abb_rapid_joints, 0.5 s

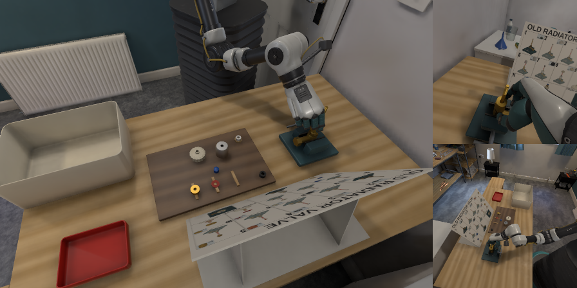R joints 31 11 96 4 -78 44, 614 -302 107, 27 31 -91, 80 -59 4, 18, tips 13 25 124, 15 72 126, 6 43 74, -10 40 66, -21 39 59. Torso joints 301. Base. Camera 703 -824 584, -41 45 -79, 75 67 -1
MoveAbsJ [30.6,11.4,95.9,4.3,-77.9,44.0], vmax, fine, tool0;
g_MoveTo 17.6;
Set_thumb [13.3,25.3,124.0];
Set_index [14.5,72.3,125.7];
Set_middle [6.3,43.5,74.3];
Set_ring [-9.7,39.9,66.2];
Set_little [-21.4,38.8,59.4];
Set_torso [301.2];
Set_base [0.0,0.0,0.0];

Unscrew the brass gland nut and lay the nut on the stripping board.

MoveAbsJ [34.4,10.4,89.9,3.8,-75.8,43.0], vmax, fine, tool0;
g_MoveTo 17.3;
Set_thumb [14.4,24.4,124.3];
Set_index [15.5,69.1,124.8];
Set_middle [6.1,43.3,74.6];
Set_ring [-9.8,39.9,66.6];
Set_little [-21.1,38.8,60.2];
Set_base [0.0,0.2,0.0];
